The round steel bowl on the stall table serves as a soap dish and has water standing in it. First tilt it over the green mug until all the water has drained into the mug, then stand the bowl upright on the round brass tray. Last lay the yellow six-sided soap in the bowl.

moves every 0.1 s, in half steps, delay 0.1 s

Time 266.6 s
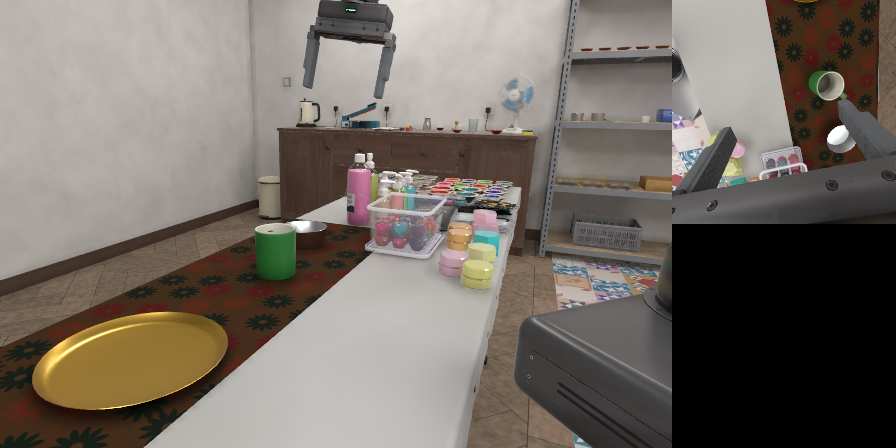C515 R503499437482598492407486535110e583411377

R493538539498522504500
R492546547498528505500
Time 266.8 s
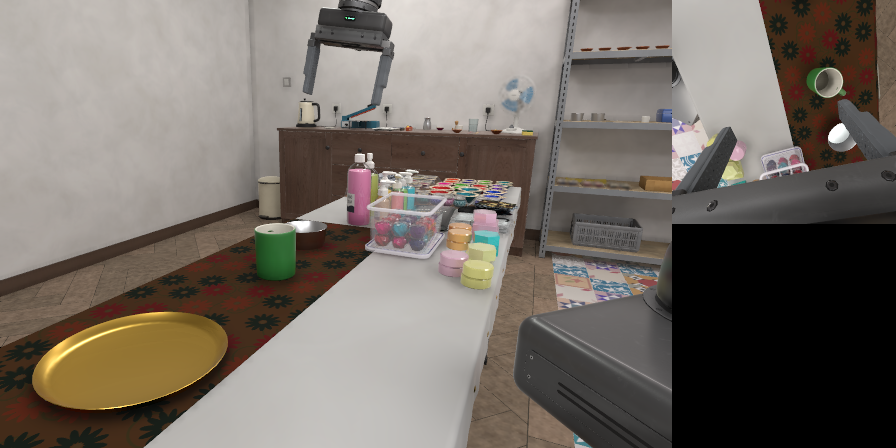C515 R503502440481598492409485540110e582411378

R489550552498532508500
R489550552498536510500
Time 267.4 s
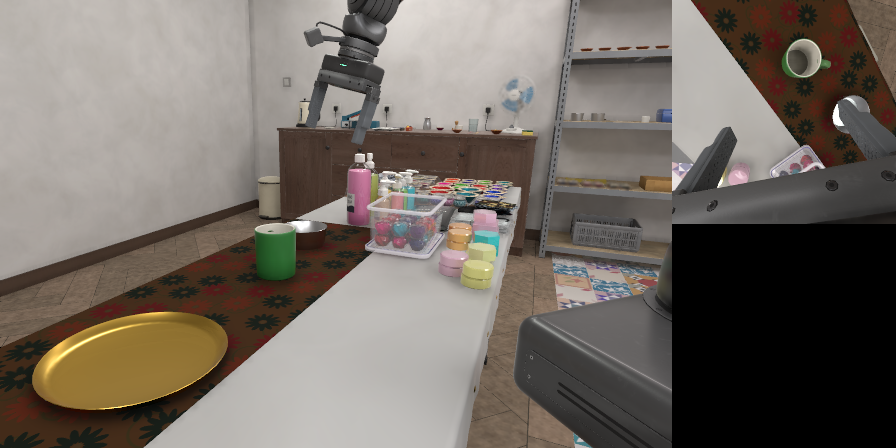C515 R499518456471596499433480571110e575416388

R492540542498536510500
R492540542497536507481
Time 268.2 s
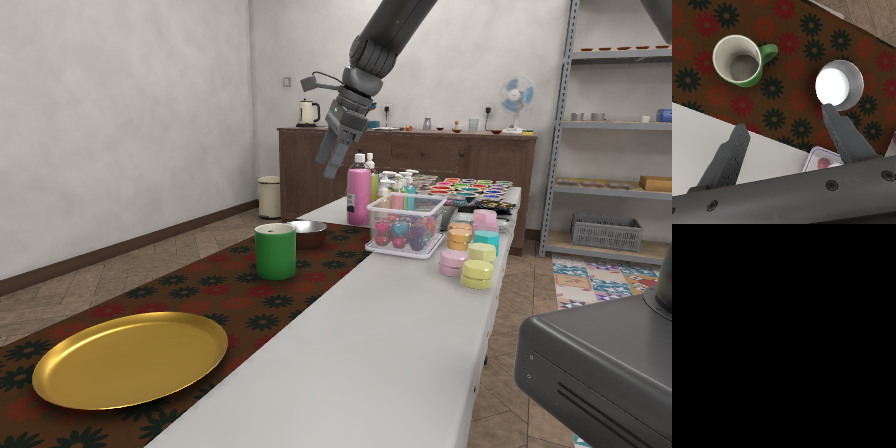C515 R495536475461591513482479596074e566424399

R490546542498534510500
R486548540498534510490
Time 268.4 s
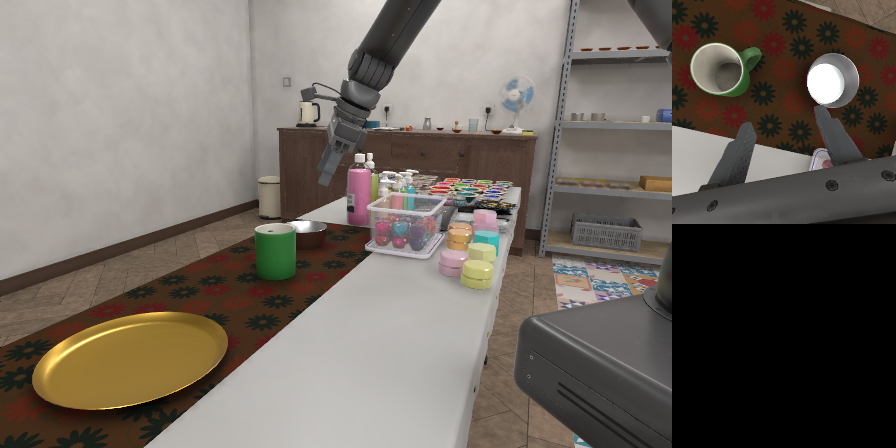C515 R494541479460590518496479598063e563427402

R485552542498536508500
R482558540497536507490
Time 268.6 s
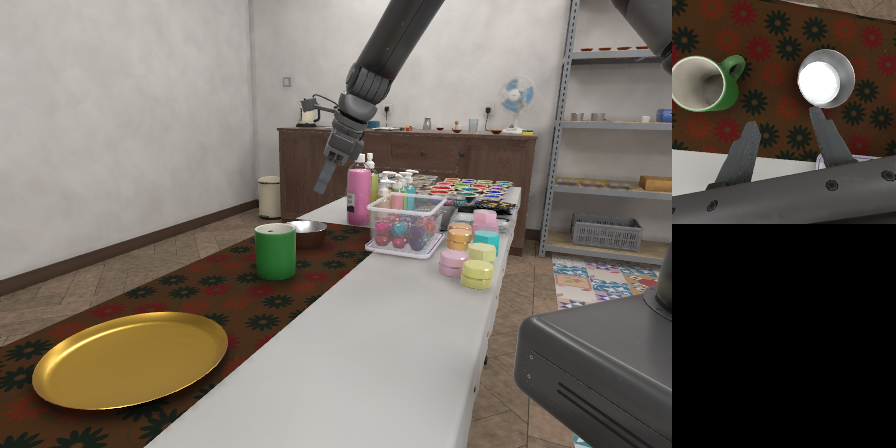C515 R491548485460589523513481597054e558433406

R478564538497534507500
R473564534498530508500
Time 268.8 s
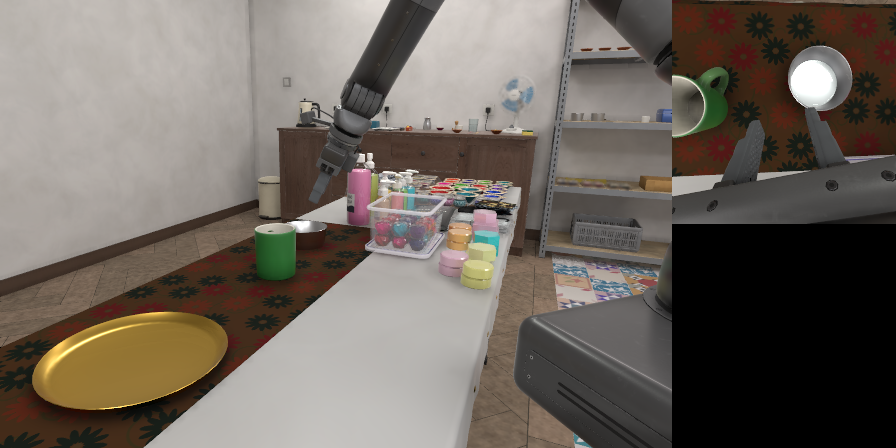C515 R489555489461588527526483595044e553438409

R475558526499522506500
R483546518
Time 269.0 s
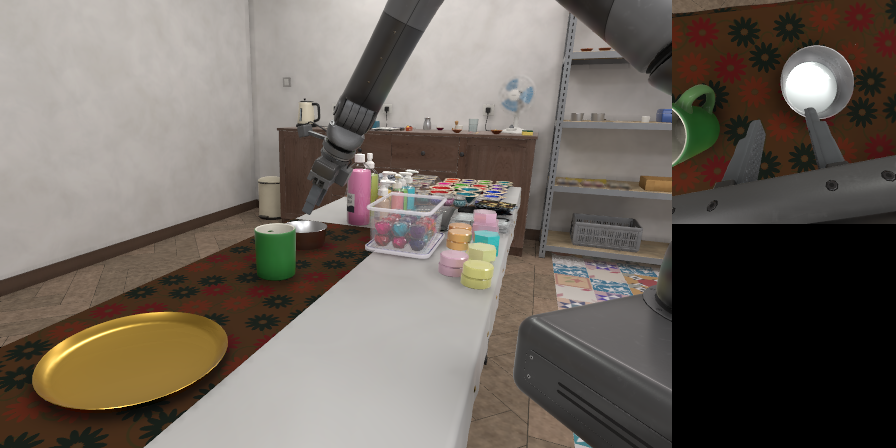C515 R487560492461587529534484593044e551441411

R489528510
R496510505
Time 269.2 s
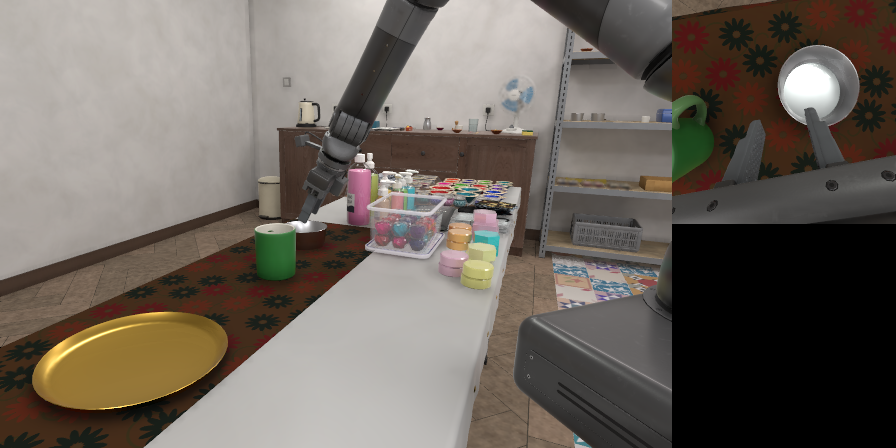C515 R485565493461587530536485592044e548445413

hold
R500498500
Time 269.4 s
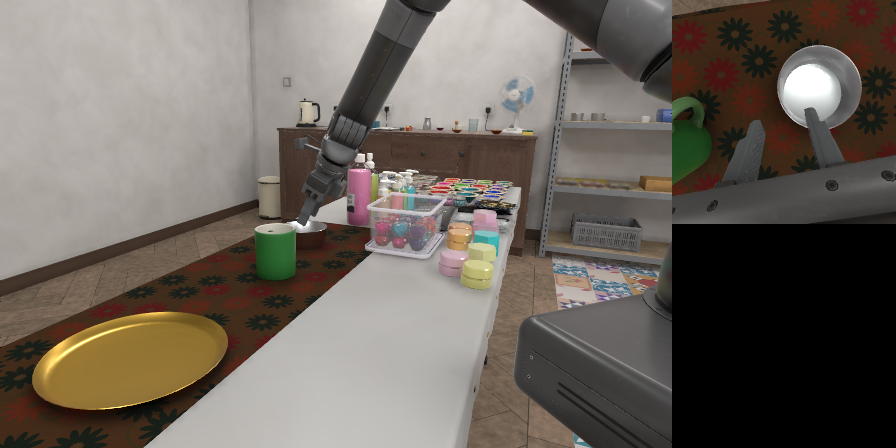C515 R485565494461587530536484592044e548446414

hold
R494510504
R482528510
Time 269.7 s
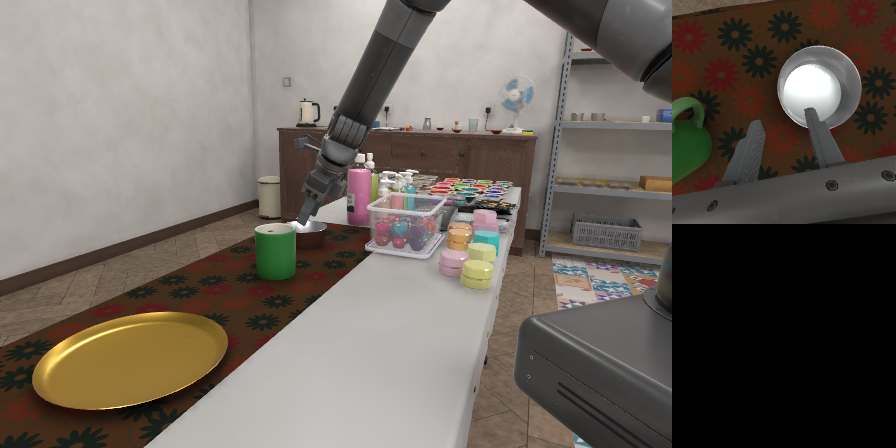C515 R485566494461587530536484592044e547447415

R473548516
R469560521500500500490
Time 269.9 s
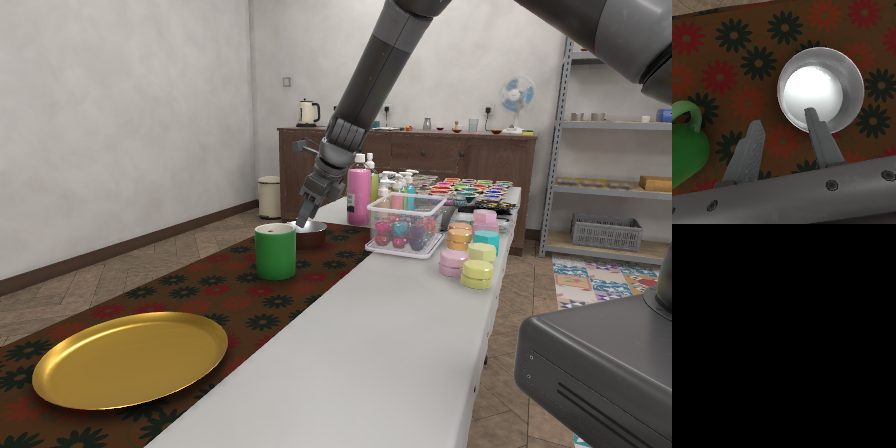C515 R483568495461587530536484592044e546449415

R474556519
R480544515
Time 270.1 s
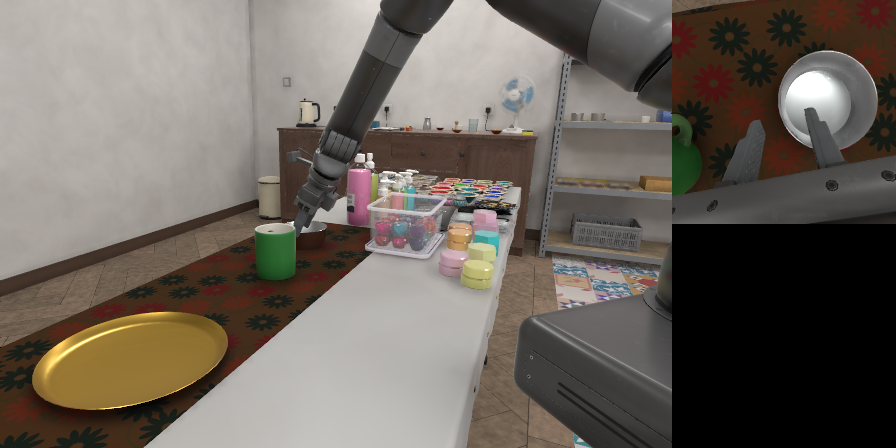C515 R479576497461587530536484592044e542458419

R487526509
hold
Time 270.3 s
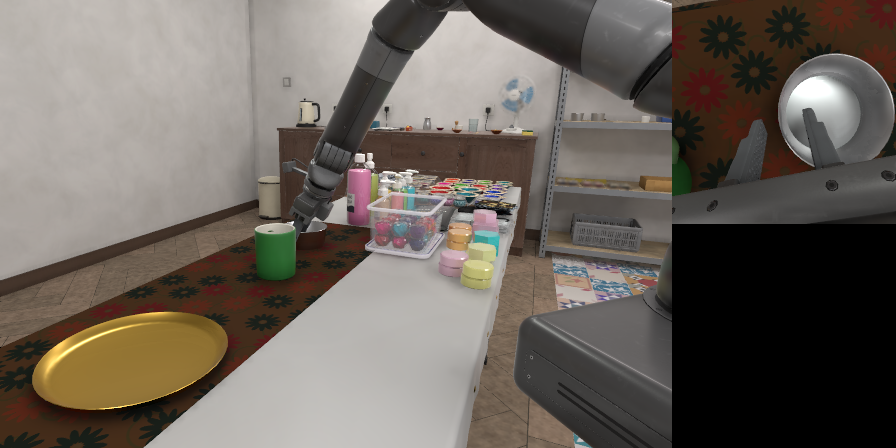C515 R477580498461587530536484592036e541460420

hold
R502500501500500500465
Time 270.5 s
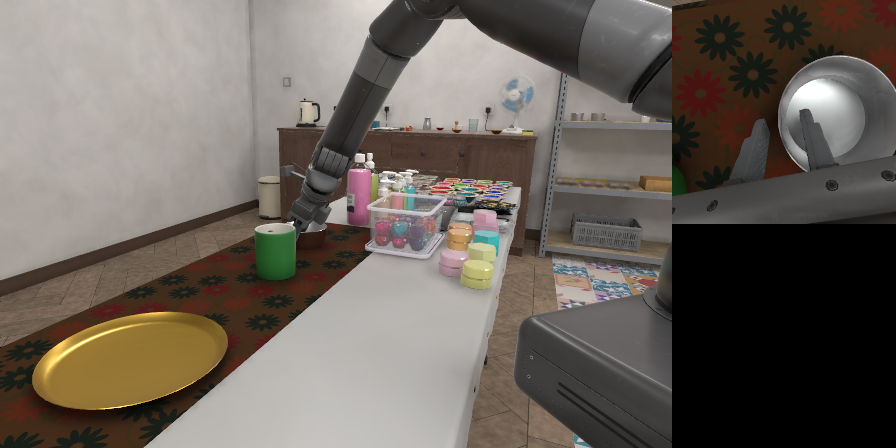C515 R476581499461587530536484592034e540461421

hold
R500500500
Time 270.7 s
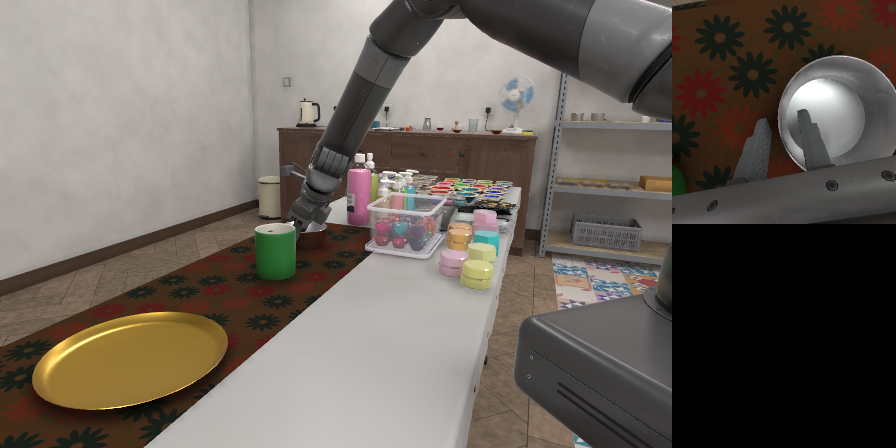C515 R476581499461587530536484592021e540461421

hold
hold
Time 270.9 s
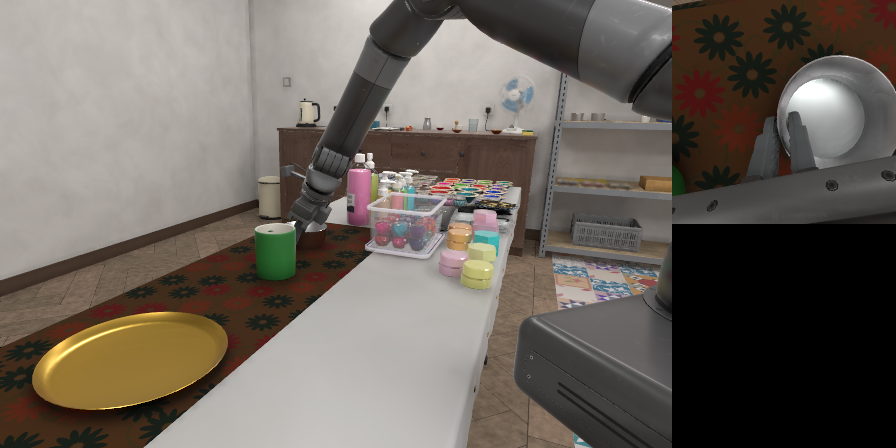C515 R476581499461587530536484592007e540461421

hold
hold
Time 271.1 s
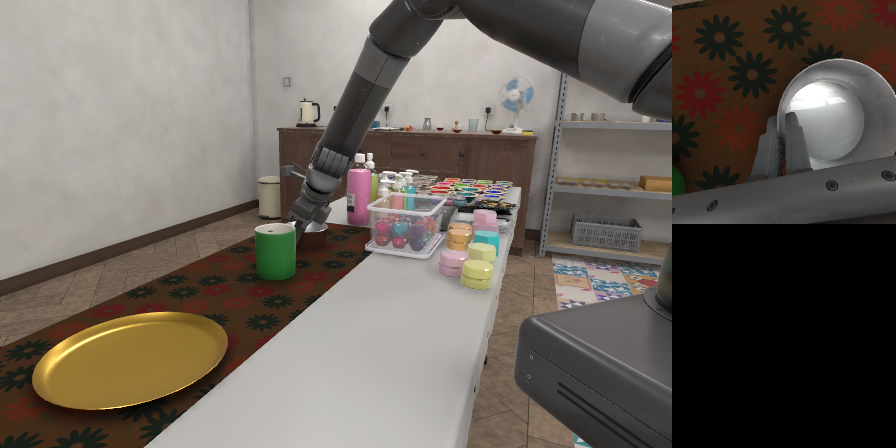C515 R476581499461587530536484592006e540461421

hold
R499488497
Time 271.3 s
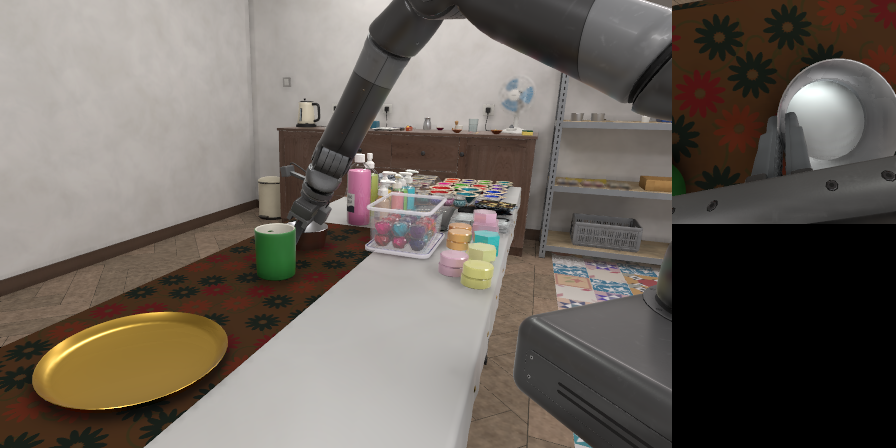C515 R476581499461587530536484592006e540461420

R499474493
R497462492
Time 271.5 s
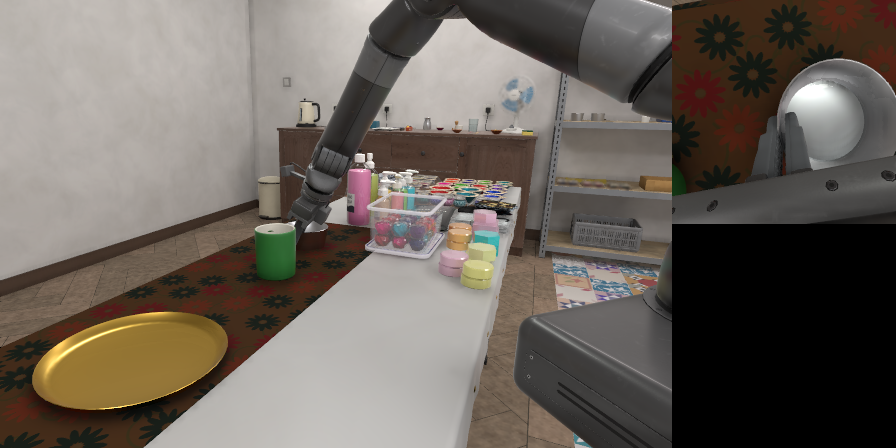C515 R476580498461587530536484592006e540460419

R496454489
R496446485
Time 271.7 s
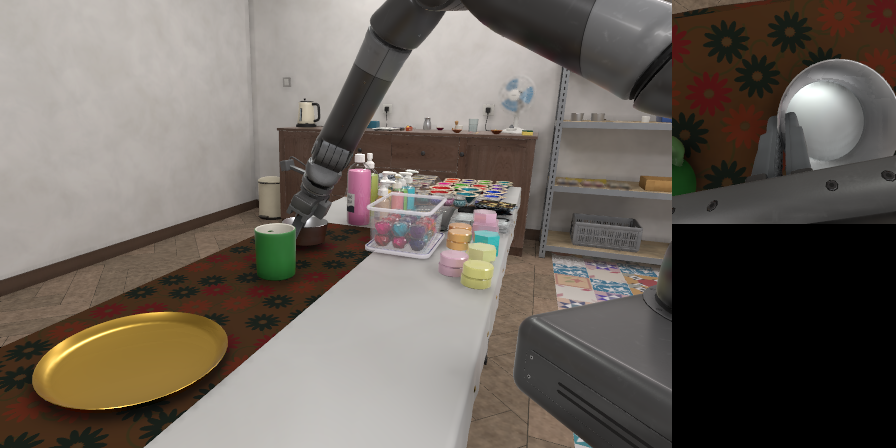C515 R476575498461587530536484592006e540457417

R495436482
R492430474
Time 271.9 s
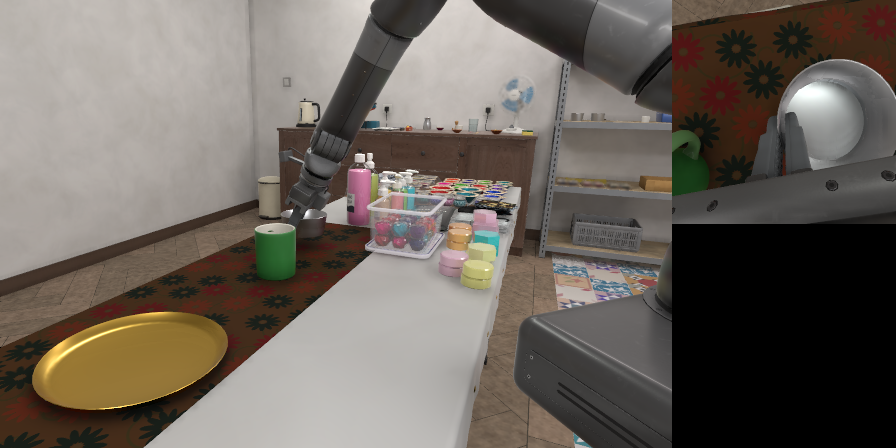C515 R476569496461587530536484592006e541452413

R490426465
R487428452
